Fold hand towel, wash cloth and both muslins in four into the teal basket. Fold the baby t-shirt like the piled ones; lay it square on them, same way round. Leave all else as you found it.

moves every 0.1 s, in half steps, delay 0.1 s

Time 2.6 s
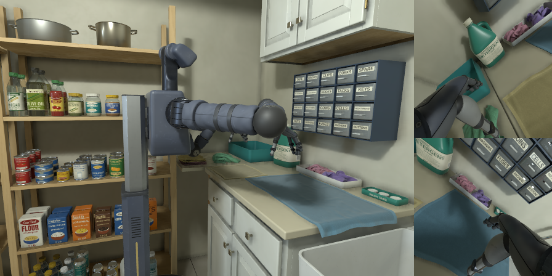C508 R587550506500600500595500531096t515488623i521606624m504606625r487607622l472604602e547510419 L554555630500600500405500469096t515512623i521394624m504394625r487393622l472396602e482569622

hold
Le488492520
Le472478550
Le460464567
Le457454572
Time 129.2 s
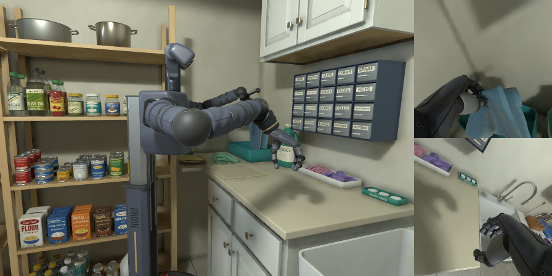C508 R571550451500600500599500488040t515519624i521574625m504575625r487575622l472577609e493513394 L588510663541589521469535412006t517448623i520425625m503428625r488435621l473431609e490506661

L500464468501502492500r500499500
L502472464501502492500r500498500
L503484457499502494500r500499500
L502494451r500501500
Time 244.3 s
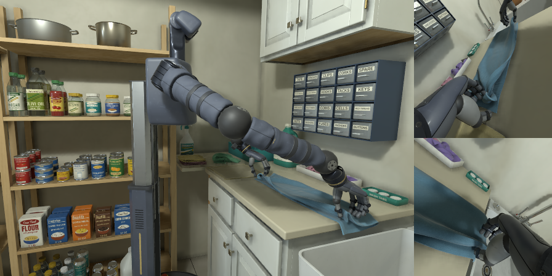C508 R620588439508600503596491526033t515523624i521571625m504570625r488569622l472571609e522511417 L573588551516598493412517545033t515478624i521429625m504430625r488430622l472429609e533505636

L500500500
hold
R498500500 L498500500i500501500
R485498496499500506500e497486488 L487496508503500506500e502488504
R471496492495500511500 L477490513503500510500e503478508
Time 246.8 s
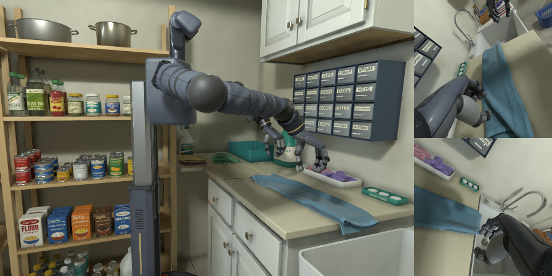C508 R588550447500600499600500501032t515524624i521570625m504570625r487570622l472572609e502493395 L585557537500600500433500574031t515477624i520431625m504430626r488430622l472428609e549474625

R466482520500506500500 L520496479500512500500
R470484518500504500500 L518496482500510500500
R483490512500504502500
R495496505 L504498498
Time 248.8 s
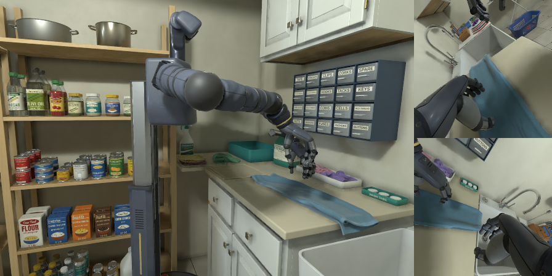C508 R581546451500600500600500496032t515524624i521570625m504570625r487570622l472572609e500491394 L604573502500600500461500592063t514492624i521415625m504414626r488414622l472412609e561487587

L512548480500502498500
L510550485500502498500
L506548487e486542471
L505542491500502500500e487536473
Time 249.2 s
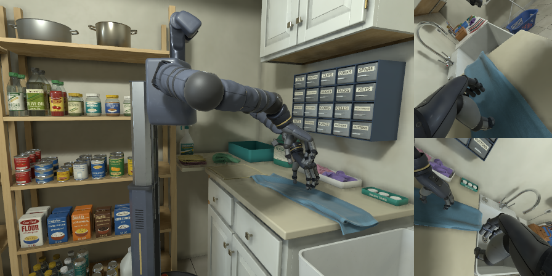C508 R581546451500600500600500496032t515524624i521570625m504570625r487570622l472572609e500491394 L606584498500600500463500593063t514492624i521415625m504414626r488414622l472412609e559498580

L503526496e492522483
hold
hold
hold
hold
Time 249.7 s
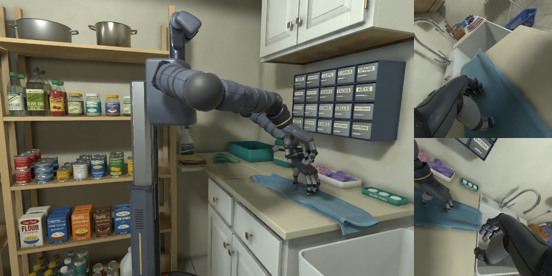C508 R581546451500600500600500496032t515524624i521570625m504570625r487570622l472572609e500491394 L606588497500600500463500593063t514492624i521415625m504414626r488414622l472412609e557504576

hold
L500502500
L500504500
L500508500
L500508500
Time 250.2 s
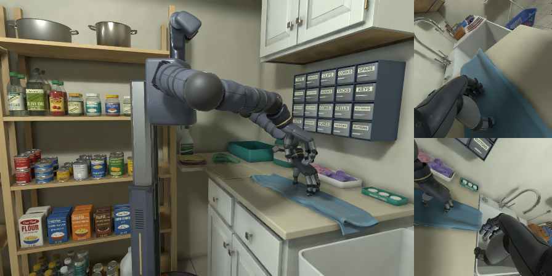C508 R581546451500600500600500496032t515524624i521570625m504570625r487570622l472572609e500491394 L607589497500600500463500593063t514492624i521415625m504414626r488414622l472412609e557504576

L500508498
L500510500
L498510500
L498510500t501499500
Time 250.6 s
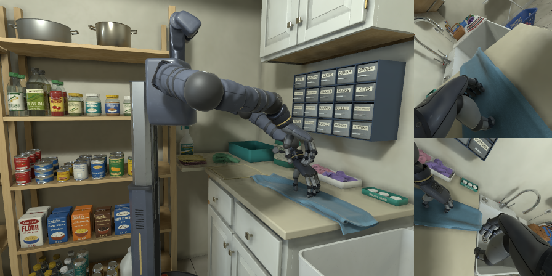C508 R581546451500600500600500496032t515524624i521570625m504570625r487570622l472572609e500491394 L607590496500600499463501593062t514493624i521415625m504415625r488414622l472412609e557505575

hold
Li501499500
hold
Lm500499500
L498510502
hold
Lt501498500
Lt502498501
hold
Li500499501
Lm500499501
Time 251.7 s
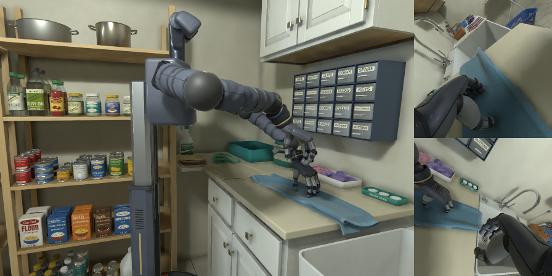C508 R581546451500600500600500496032t515524624i521570625m504570625r487570622l472572609e500491394 L607591497501600499463501593062t515492625i521415626m504415625r488414622l472412609e556506575

Lt501496500i500505500m500505501r500505500l500505500
Lt500497499i500503499m500505500
Lm500505500l500504500
L498510502t500496500i500505500m500505500r500505500l500504500
Lt500494500m500505500r500505500l500505500
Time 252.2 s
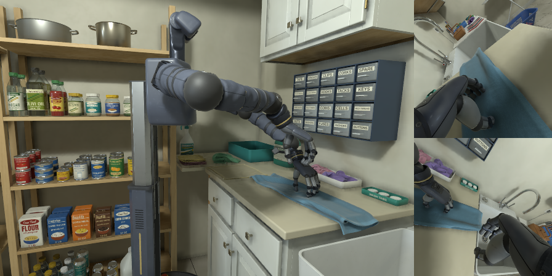C508 R581546451500600500600500496032t515524624i521570625m504570625r487570622l472572609e500491394 L607591496501600499463501593058t515491624i521418625m504418625r488419622l472417609e556506575

Li500505500m500505500r500505500
Lt501495500i500505500m500505500r500506500l500504500
Lt501495500i500505500m500505500r500506500l500505500
Lt501495500i500505500m500505500r500506500
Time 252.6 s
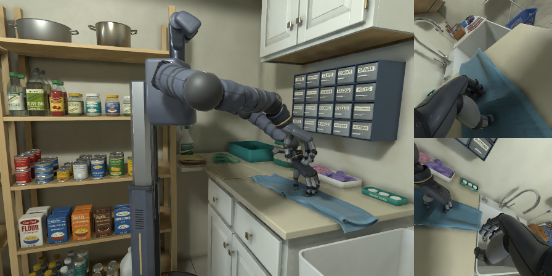C508 R581546451500600500600500496032t515524624i521570625m504570625r487570622l472572609e500491394 L607591496501600499463501593049t515488624i521423625m504424625r488426622l472423609e556506575

Lt500494500i500505500m500505500r500506500l500505500
L499512504i500505500m500504500r500506499l500505500
Lt500495500i500505500m500504500r500506499l500505500
L499510504t500495500i500505500m500504500r500506500l500505500
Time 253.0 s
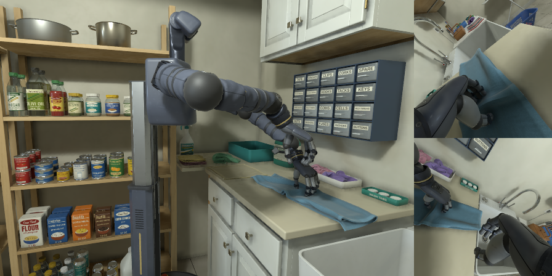C508 R581546451500600500600500496032t515524624i521570625m504570625r487570622l472572609e500491394 L607591496501600499463501593041t515484624i521428625m504429625r488433622l472430609e556506575

Lt500494500i500505500m500504500l500505500
Lt501494500i500505500m500504500r500505500l500505500
Lt501494500i500505500m500504501r500506500l500505500
Lt501494500i500505500m500504501r500506500l500506500
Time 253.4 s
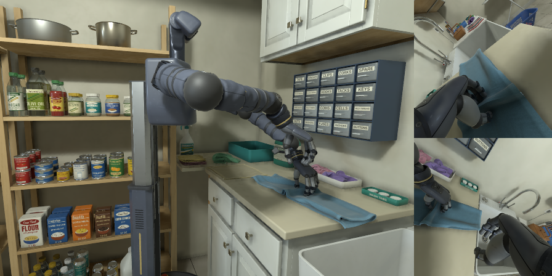C508 R581546451500600500600500496032t515524624i521570625m504570625r487570622l472572609e500491394 L607591496501600499463501593032t515480624i521433625m504433625r488439622l472436609e556506575

Lt500494500i500505500m500504500r500506500l500506500
Lt500494500i500506500m500505500r500506500l500506500
Lt500493500i500506500m500505500r500506499l500506500
Lt500493500i500506500r500506499l500506500
